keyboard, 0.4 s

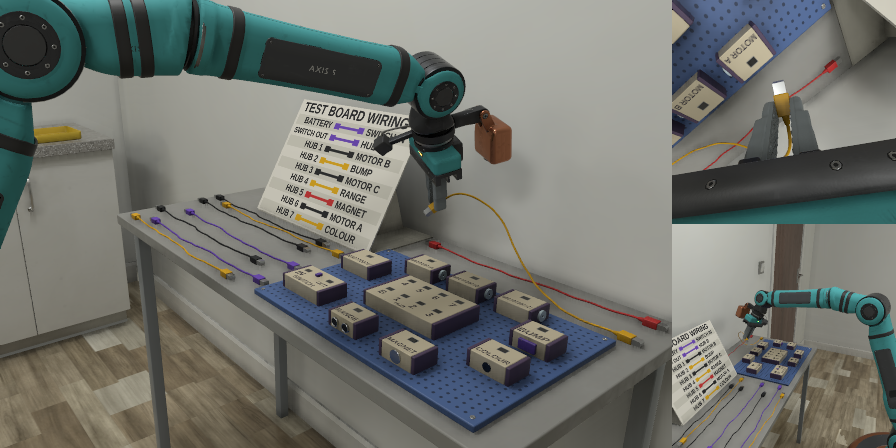R 179 289 1018, 15 92 36, -29 -31 91, 14. Camera 1199, 0 31 95, 100 0 0

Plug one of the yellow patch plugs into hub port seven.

> d2 r2 s52 i5 q7 l14 x13
